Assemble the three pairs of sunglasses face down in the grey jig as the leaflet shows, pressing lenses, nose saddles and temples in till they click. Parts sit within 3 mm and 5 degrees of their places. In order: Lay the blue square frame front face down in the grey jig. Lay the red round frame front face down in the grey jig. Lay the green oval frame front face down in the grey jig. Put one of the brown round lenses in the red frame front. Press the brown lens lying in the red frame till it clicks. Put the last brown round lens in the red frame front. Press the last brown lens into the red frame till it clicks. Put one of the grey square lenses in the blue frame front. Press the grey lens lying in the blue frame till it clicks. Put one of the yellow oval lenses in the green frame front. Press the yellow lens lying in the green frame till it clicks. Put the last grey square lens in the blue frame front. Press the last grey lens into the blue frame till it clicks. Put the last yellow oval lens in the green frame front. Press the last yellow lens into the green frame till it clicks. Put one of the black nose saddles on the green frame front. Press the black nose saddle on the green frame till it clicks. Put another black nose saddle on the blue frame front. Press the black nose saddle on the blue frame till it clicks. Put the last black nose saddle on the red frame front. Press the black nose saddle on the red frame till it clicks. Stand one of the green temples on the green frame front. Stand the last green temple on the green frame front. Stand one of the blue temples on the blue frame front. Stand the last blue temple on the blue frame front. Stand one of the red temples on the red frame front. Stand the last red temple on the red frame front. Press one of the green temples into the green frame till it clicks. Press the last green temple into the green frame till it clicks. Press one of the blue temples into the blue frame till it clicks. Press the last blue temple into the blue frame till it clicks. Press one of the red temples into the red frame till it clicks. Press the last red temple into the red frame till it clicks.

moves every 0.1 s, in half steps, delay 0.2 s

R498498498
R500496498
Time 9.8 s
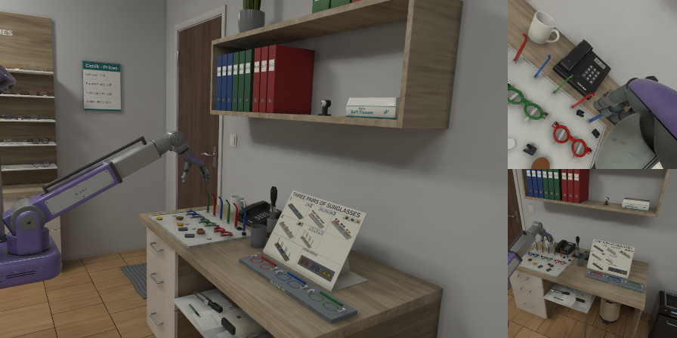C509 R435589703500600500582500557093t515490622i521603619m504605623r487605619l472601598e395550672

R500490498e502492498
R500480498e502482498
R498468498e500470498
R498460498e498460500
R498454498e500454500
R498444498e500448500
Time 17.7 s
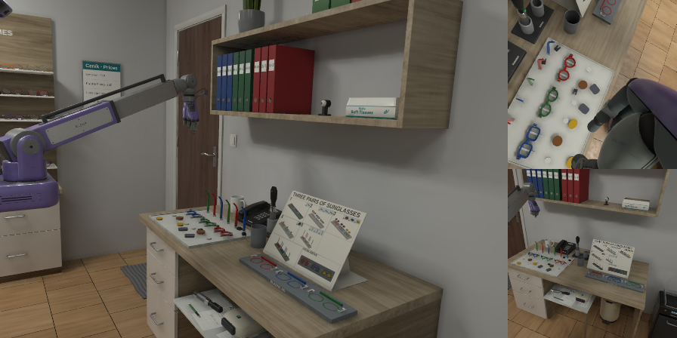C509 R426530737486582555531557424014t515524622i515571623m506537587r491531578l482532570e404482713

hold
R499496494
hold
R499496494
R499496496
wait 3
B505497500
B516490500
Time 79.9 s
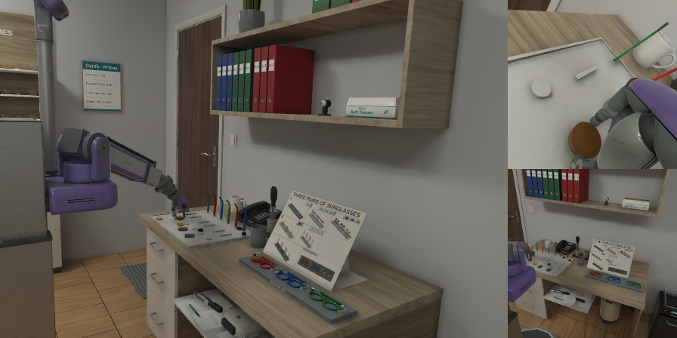C509 R407649757500600500564500577019t515524622i515580623m506536587r491531579l482533571e384589711

Rt500501499i500502500r500500499
Rt501505498i501497500m500499498r500499497l501499498
Rt501507498i501493500m500498496r500499496l502499496
Rt501507498m500498496r500499496
Rt500508498i500493500m500498496r500499496l502499496
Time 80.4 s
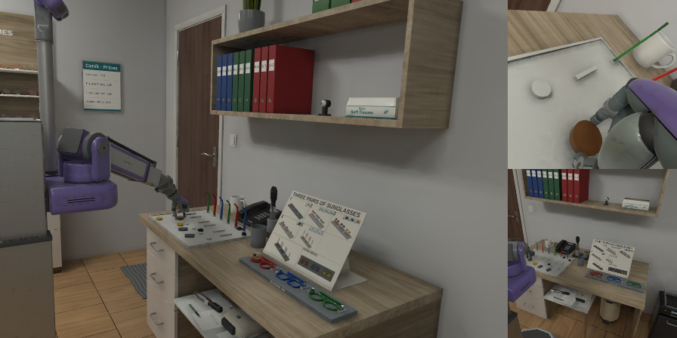C509 R407649757500600500564500577016t515527621i515581623m506536586r492531577l482532569e384589711

Rm500498496r500499496l501499496
Rm500499496r500499496l501499496
Rt501507499m500499496r500499496l501499496
Rm501499496r500499496l501500496
R501496496m501499496r500499496
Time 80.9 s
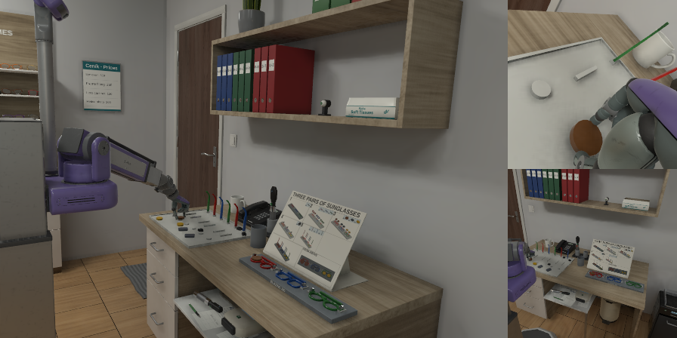C509 R407649757500600500564500577014t515528621i515580623m506533579r492529572l483530563e384589711

R503482496i501492500m500499496r500499496l500500498
R505468493t501508498m500499496r500500496l500500498
R510470488
R521482475502502500500i500492500m500500497r500500497l500501499
R546492451502504500500
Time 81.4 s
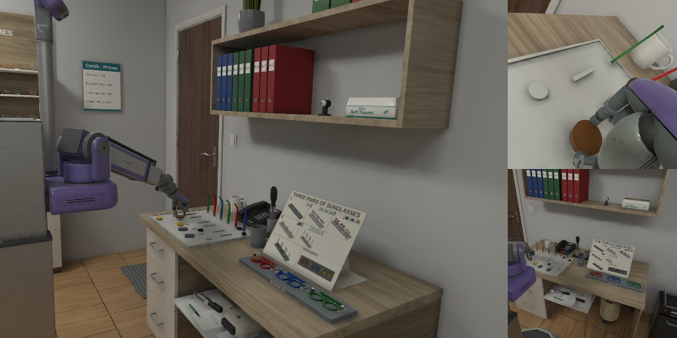C509 R408646756500600500564500577013t515528622i516580623m507532573r492528566l483530558e385586710

R568494427500506500500
R583496412500506500500m500501499r500501498
R588496406500508500500
R588498406500508500500
R586498408500506500500
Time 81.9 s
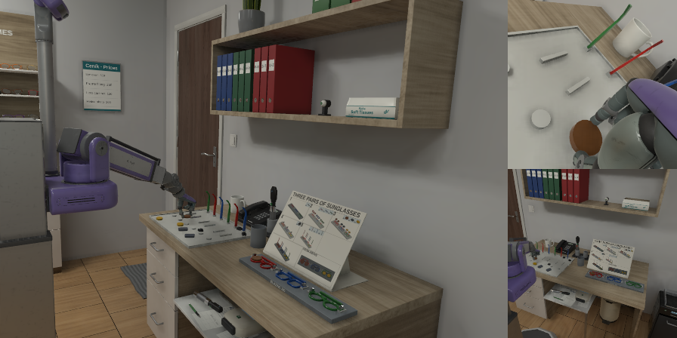C509 R421644742500600501566500575013t515528622i515580623m507532570r492529564l483531556e396584696

R588496408500506498500
R588496408500508498500
R586496406498508500500
R582498405498508500500
R581496403
